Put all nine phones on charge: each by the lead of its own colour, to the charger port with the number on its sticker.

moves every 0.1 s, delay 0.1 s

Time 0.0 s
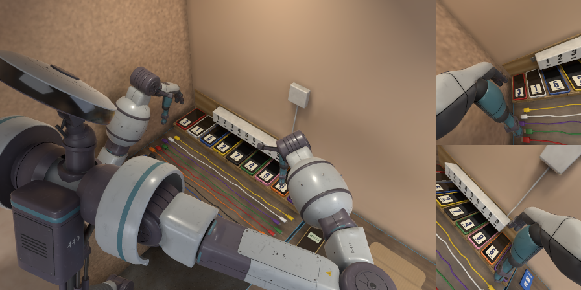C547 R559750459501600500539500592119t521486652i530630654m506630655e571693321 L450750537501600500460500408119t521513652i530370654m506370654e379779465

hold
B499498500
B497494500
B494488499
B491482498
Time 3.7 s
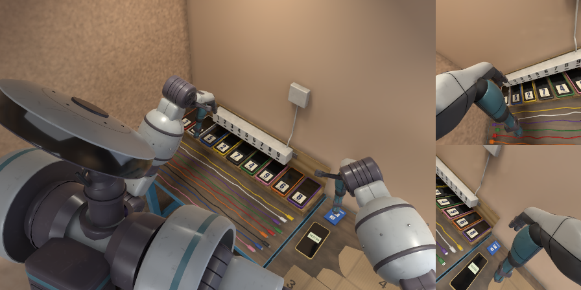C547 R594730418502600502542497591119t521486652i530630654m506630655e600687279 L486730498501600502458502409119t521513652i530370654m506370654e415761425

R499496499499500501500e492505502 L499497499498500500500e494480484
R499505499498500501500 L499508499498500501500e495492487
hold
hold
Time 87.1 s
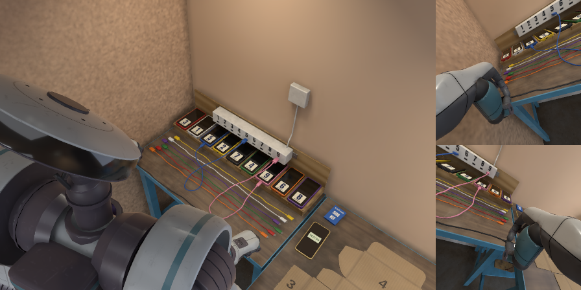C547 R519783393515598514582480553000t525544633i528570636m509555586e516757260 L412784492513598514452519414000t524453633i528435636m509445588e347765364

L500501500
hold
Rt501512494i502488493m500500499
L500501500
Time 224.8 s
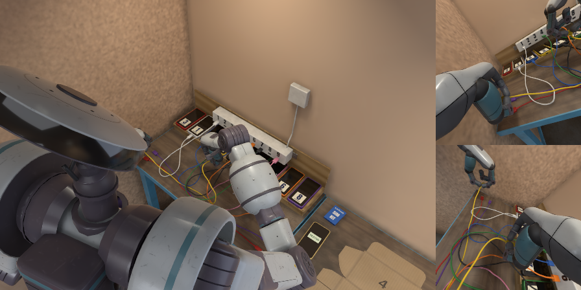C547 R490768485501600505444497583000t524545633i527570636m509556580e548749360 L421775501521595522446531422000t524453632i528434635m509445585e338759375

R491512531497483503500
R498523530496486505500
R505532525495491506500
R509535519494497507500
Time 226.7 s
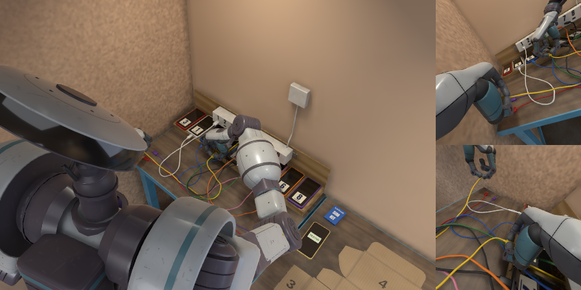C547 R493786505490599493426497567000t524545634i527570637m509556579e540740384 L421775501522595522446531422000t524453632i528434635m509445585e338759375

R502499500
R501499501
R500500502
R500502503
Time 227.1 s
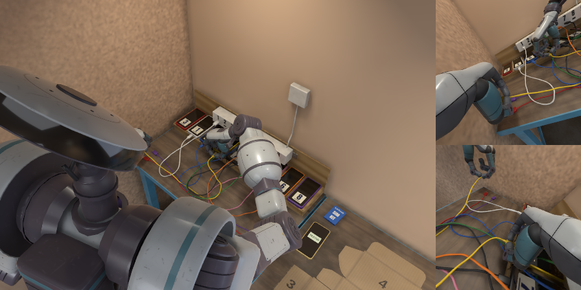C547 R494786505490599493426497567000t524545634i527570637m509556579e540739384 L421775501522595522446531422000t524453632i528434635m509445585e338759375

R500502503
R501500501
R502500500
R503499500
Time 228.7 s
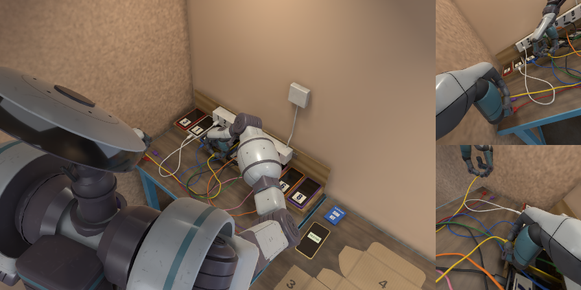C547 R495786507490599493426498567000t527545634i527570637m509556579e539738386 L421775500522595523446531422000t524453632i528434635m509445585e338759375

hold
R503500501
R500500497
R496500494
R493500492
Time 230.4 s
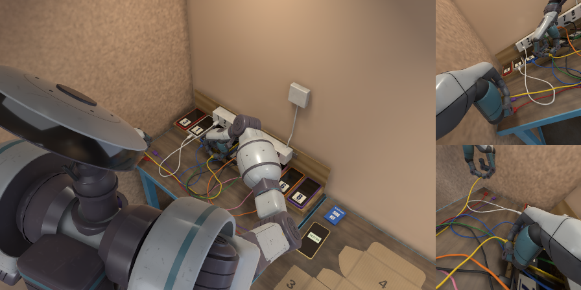C547 R494786505490599493426497567000t527545634i527570637m509556579e540740384 L421775501522595522446531422000t524453632i528434635m509445585e338759375

hold
R501499501
R500500502
R499502503
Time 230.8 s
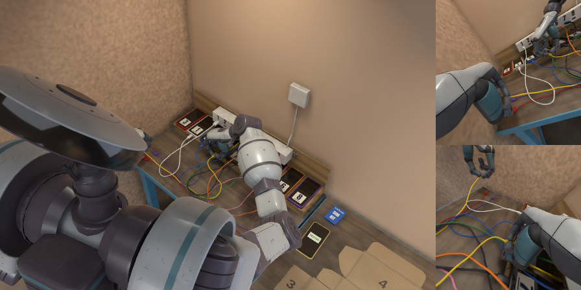C547 R494785505490599493426497567000t527545634i527570637m509556579e540739384 L421775501522595522446531422000t524453632i528434635m509445585e338759375

hold
hold
R502500500
R503499500
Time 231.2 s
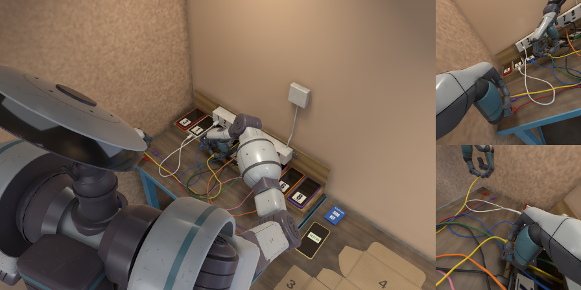C547 R494786506490599493426497567000t526545634i527570637m509556579e540739385 L421775501522595522446531422000t524453632i528434635m509445585e338759375

R504498499
R503499501
R502500503
R502501504
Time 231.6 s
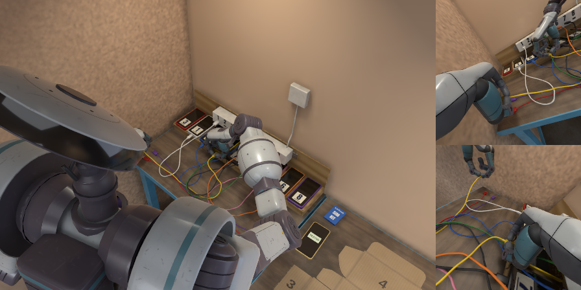C547 R494786506490599493426498567000t526545634i527570637m509556579e540739384 L421775501522595522446531422000t524453632i528434635m509445585e338759375

R502501505
R504501506
R507501507
R508500507
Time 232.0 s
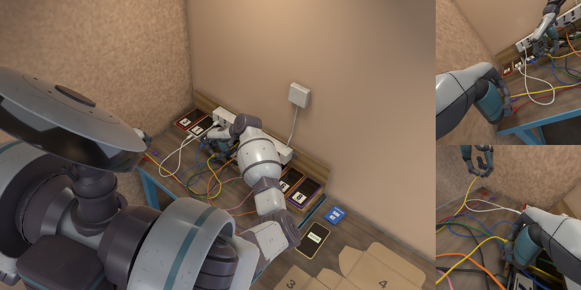C547 R495786506490599493426497567000t527545634i527570637m509556579e539739385 L421775500522595522446531422000t524453632i528434635m509445585e338759375

R509500508
hold
hold
hold
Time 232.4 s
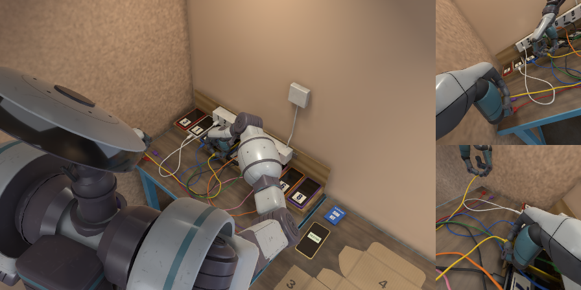C547 R495786507490599493426498567000t528545634i527570637m509556579e539738386 L421775501522595522446531422000t524453632i528434635m509445585e338759375

hold
hold
R503500502t500523486i504479485m500500501 L515498499497500501500
R500499499t498512493i502489492m500499506 L531495496494500503500
R499499499t497500498i500502497m500498510 L545491494491499505500
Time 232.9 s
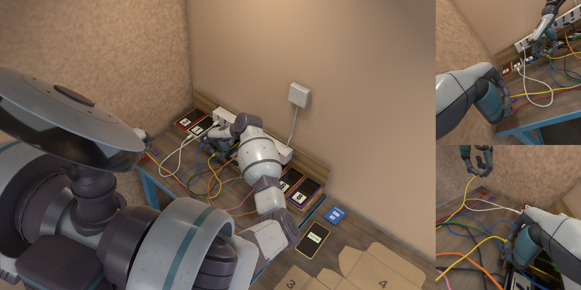C547 R495786507491599493426498567000t528545634i528570637m509556579e539738386 L425774500521596520446528421000t524453632i528434635m509445585e339760376

R499498499t497495500i499506499m500500508 L551490492490499505500
R498487497t496494499i499507499m500500508 L554488493490503505500m500500501e541507539
R497475493502501499500t497494500 L552489495492508506500e537501544
R497472485506504495500t499497500i500502500 L545490500495513505500m500500502
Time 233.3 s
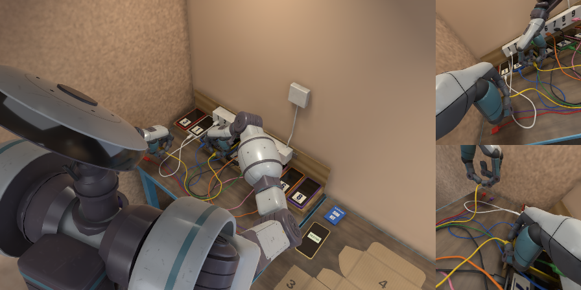C547 R495782506490599493426497567004t524541633i526576635m509554591e540738385 L446770497514599506442513420000t524453632i528434635m509445586e354764390

R496477475510507492500t501500500i500499500 L535493504497517503500
R495481470513509491500t501501500 L526494507499519502500
R495482469514509491500 L521494508501519501500
R496484469514510492500 L518496508502519500500
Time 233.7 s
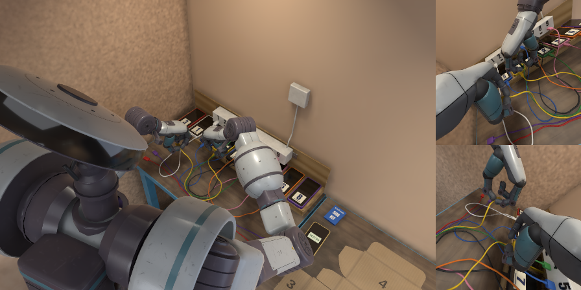C547 R493772497502599510433494574005t524540633i526576635m509554593e547743373 L461767498509600500424507436000t524453632i528434635m509445587e362760407

R497486468514510492500 L517497509502519500500
R501487464513511493500 L516496510502519500500
R505489461512513494500 L514496510502519500500
R510493457511516497500 L513497509503519500500
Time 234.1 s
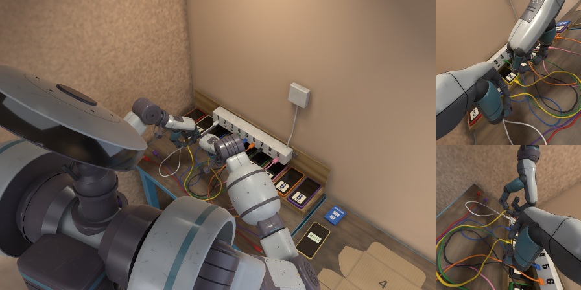C547 R493766483515595528444484581005t524540633i526576635m509554593e550751354 L468766502508600501409508460000t524453632i528434635m509445587e363755419

R514497453509517499500 L513497509503519500500e510489522
R520501451506518502500 L513497509502519500500e513489522
R524505451504518505500 L514497509502519500500e514488522
R526507451503518506500 L513498509503519501500
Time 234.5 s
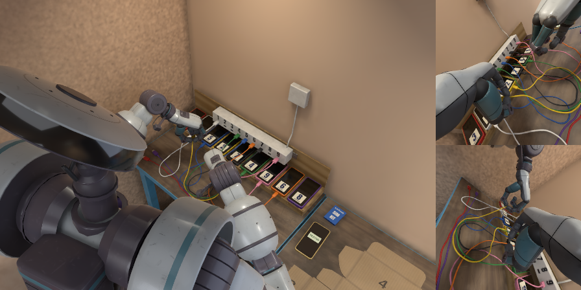C547 R499764463521591536466473590005t524540633i526576635m509554593e546759328 L473765506508600503401509488000t524453632i528434635m509445587e367750429

R525507451503518506500 L513498509503519500500
R525507451504518505500 L513497509502519500500
R525507451504519505500 L513497509502519501500
R525507451503519506500 L513497509503519501500
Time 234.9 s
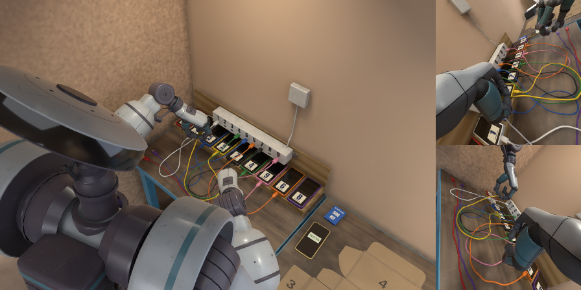C547 R510766443521591536492465593005t524540633i526576635m509554593e539761300 L479764509509599505402508516000t524453632i528434635m509445587e373744438

R524509452502519506500 L513497510503519501500
R523512457500519506500 L514498510502518501500
R521515462498518507500 L515499511501518501500
R519518469496518507500e469499475 L516502513501519502500
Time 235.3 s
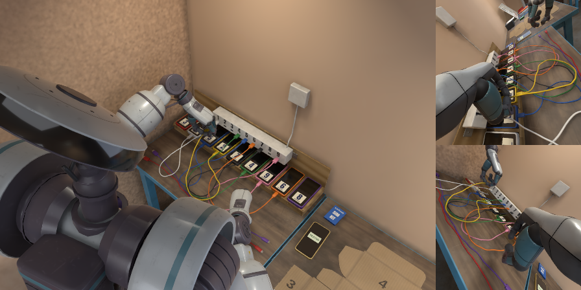C547 R519768424521592533521463590005t524540633i526576635m509554593e526759275 L485763513509599507410506543000t524453632i528434635m509445587e382737447

R517522475494517508500e471502487 L518505515500518503500
R515524481492516508500e473506498 L520512518496513505500
R514525485490515509500 L521518520493507507500
R513525487490515509500 L517516517495503506500
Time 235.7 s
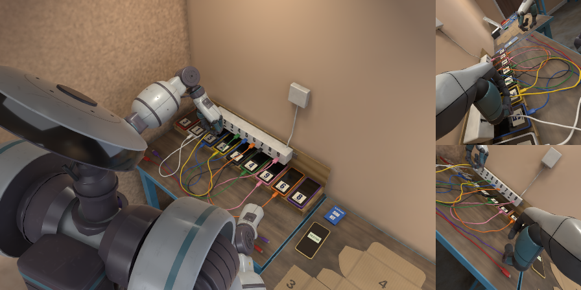C547 R526777413516596521546474585005t524540633i526576635m509554593e515759267 L493767520506600501422504562000t524453632i528434635m509445587e397727456

R512524488490515509500 L512510512498501503500
R509519489492512507500 L505504506
R505513492494509505500
R503508495496505503500
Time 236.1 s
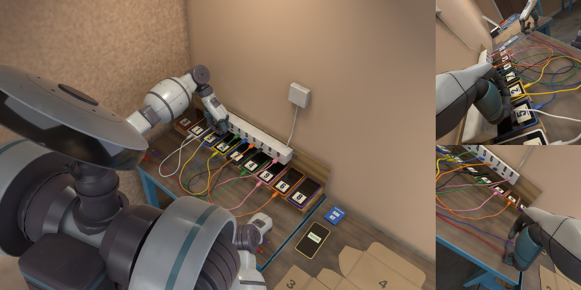C547 R530786408506600507563491577005t524540633i526576635m509554593e506763271 L497771524501600497423503564000t524453632i528434635m509445587e409720461

Lm500500499
hold
hold
Lm500500499
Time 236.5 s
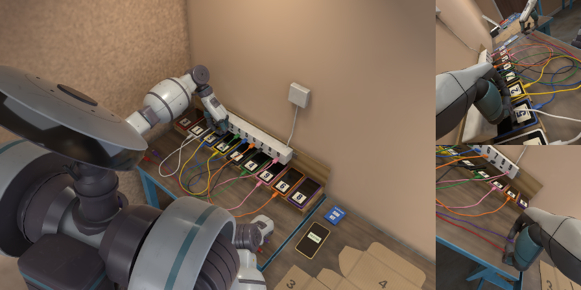C547 R531787407504600505566494575005t524540633i526576635m509554593e505764272 L497771524501600498423503564000t524453632i528434635m509445586e409720460

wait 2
L502501501
L504502502
L504501502
L503501502
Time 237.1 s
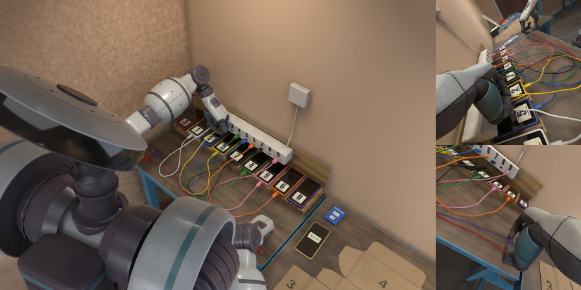C547 R531787407505600504566494575005t524540633i526576635m509554593e505764272 L497771524501600498423503564000t524453632i528434635m509445586e410720461

L502501502
L502501501
hold
L501499501
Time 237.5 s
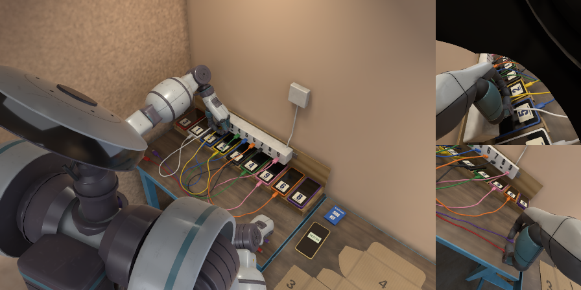C547 R531787407505600505566494575005t524540633i526576635m509554593e505764272 L498771525501600498423503564000t524453632i528434635m509445586e411719461

L500498502m500500501
L500498502
hold
L501501500
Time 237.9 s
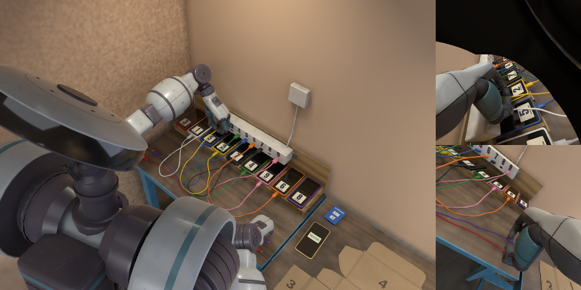C547 R531787407505600504566494575005t524540633i526576635m509554593e505764272 L498771526501600498423503564000t524453632i528434635m509445586e411718461

L502502500
L502503500m500500499
L502501501
L501500502
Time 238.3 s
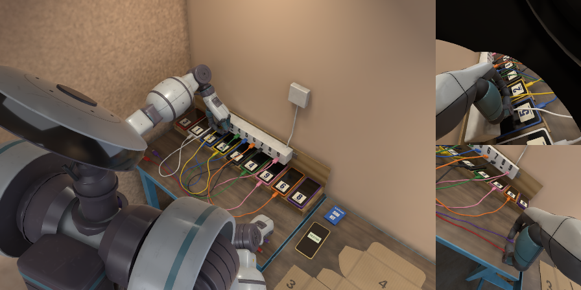C547 R531787407505600505566493575005t524540633i526576635m509554593e505764272 L499771526501600498423503564000t524453632i528434635m509445586e412718461

L502499503m500500501
hold
L502500502
Lm500500501
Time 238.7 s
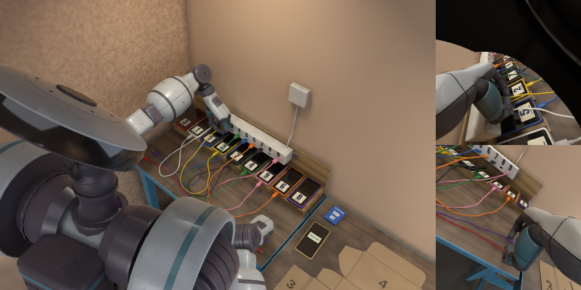C547 R531787407505600505566493575005t524540633i526576635m509554593e505764272 L499771526501600498423503564000t524453632i528434635m509445587e412718461

hold
hold
L504500502500502500500
L505500502500505500500
L506499502501506500500
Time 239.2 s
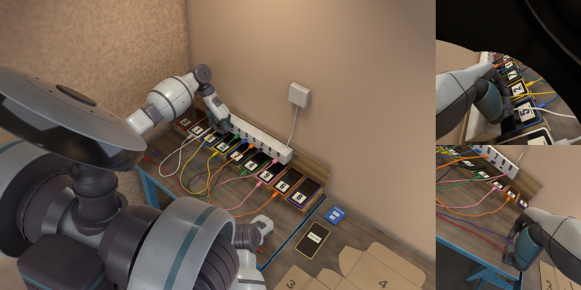C547 R531787407505600505566493575005t524540633i526576635m509554593e505764272 L499771526501600498424503564000t524453632i528434635m509445587e413717461

L507499502501506500500
L506500502500504500500
hold
L504500502
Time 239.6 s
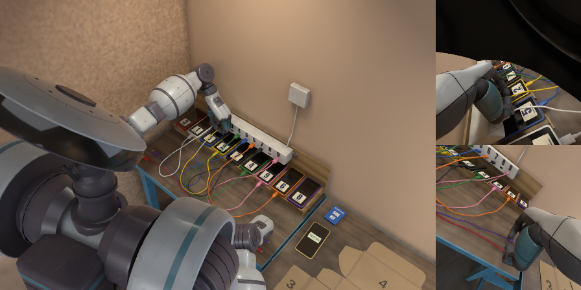C547 R531787407505600505566493575005t524540633i526576635m509554593e505764273 L500771526502600499429502570000t526454632i528434635m509445587e416715462

hold
hold
L506500503500501500500m500500501
L508499505500502500500
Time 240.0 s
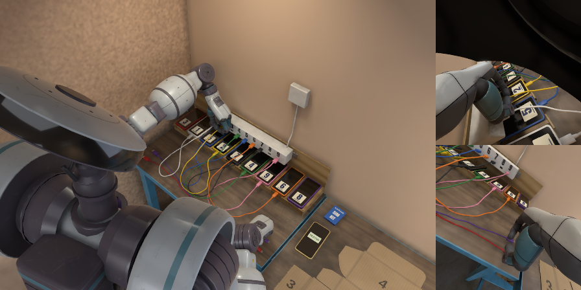C547 R531787407505600505566493575005t524540633i526576635m509554593e505764272 L500771526502600498429502570000t526454632i528434635m509445587e416715462

L509499506500502500500
L510499507500502500500
hold
Lm500500501
